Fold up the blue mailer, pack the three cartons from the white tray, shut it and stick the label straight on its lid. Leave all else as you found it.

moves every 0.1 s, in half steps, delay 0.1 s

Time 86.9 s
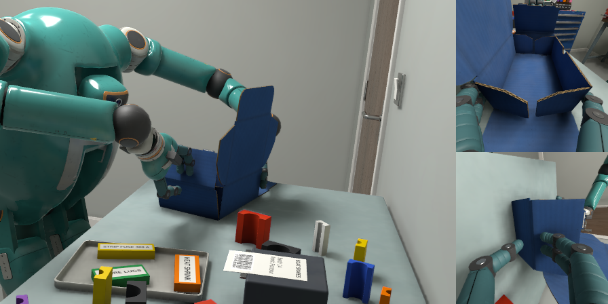C511 R482571536534560572525420554027t500477646i512521646m488521646e390526478 L509582593462542418409500542126t500586639i512415640m488419643e495536703

R514496532471500515500 Li500493494m500493495
R512500525470500516500 L497500499
R509504520468500517500 Li500500499m500502501
R507508517467500515500 Lt500492505i500505503m500507504
R506510516467500515500 L497500499t500486509i500510506m500511506
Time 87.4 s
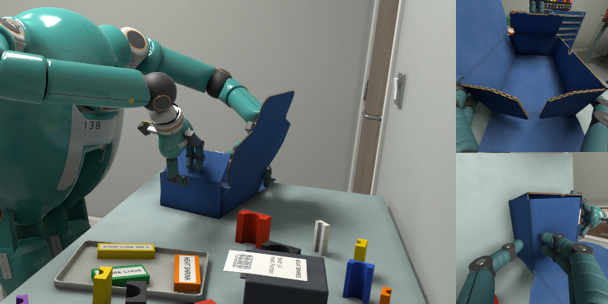C511 R485570543525581553534441573027t500477646i512522646m488521646e404517481 L509582593462542418409500542126t500594632i512409635m488412637e494536703

R506514513465500516500e560466525 Lt500482510i500512506m500513506
R505516511466500518500 Lt500485508i500512506
R505518511468500517500i500501501m500501501 Lt500489505i500508504m500508503
R504518509470500516500 Lt500497502i500501502m500502502
R501514504480500509500m500501501 Lt500501500i500498500m500500501
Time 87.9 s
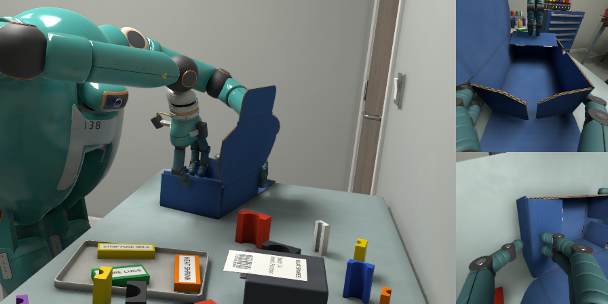C511 R487573545514595529540468586027t500477646i512522647m488521646e416510486 L508582594461542418410500543126t500583639i512418639m488421642e494536703

Lt500503499i500496499m500499500
Ri500499500 Lt500501500i500499500m500501501
Lt500501500
Li500501501m500501501
Lt500501500i500501500m500500499
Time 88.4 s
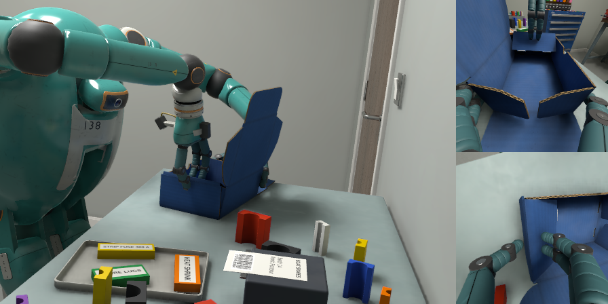C511 R487574545511597520541477588028t500477646i512522647m488522647e421509489 L509582593462542418409500542126t500587638i512413638m488419642e495536703

Rm500499501 L498500501
Ri500499499m500499500 L497498502i500501500m500499499
Lt500499500i500500501
Lm500499500
Rm500499500 Li500501501m500499500
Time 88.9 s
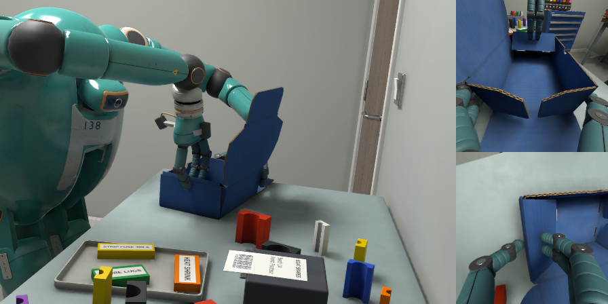C511 R487574546511597520541477588027t500477646i512521646m488522647e421509489 L508581594462542418409500542126t500589637i512411637m488418641e494536704

hold
Ri500501501
R501510502494498506500 Lt500494503i500506503m500505502
R502522503481496511500 L502500499500498500500t500484508i500514507m500514506
R503530505476498511500 L503500501t500472511i500523510m500523508
